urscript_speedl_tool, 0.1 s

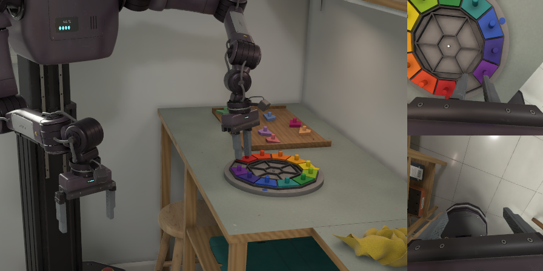R -251 654 1265, 0 100 0, -79 0 -62, 110. L 131 615 1624, 12 99 -12, -72 0 -70, 29. Base. Camera 1465, 1 33 94, 100 -3 0

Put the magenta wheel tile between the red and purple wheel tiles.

speedl(in_tool([-0.004, -0.003, -0.003, 0.00, 0.00, 0.00]), a=5) # right
rq_move(0) # right
speedl(in_tool([-0.096, -0.238, -0.020, 0.00, 0.00, 0.00]), a=5) # left
rq_move(189) # left
set_base([0.000, 0.000, 0.00])
